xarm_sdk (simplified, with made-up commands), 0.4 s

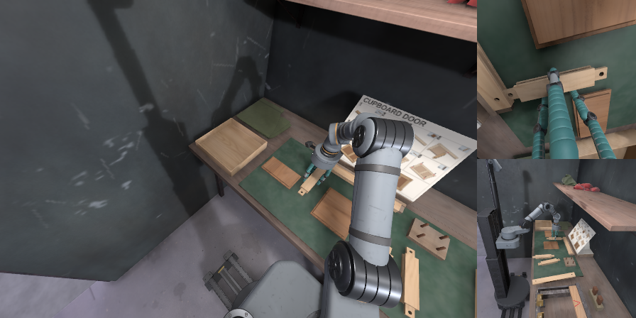R 559 286 850, 0 0 -100, -87 -50 0, 59. Base. Camera -10 221 1591, 43 43 -80, 71 -71 0
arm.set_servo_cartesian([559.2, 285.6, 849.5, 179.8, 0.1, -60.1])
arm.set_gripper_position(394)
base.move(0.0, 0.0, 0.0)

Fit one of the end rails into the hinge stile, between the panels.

arm.set_servo_cartesian([565.2, 285.6, 848.6, 179.9, -0.3, -59.6])
arm.set_gripper_position(328)
base.move(0.1, 0.0, 0.0)
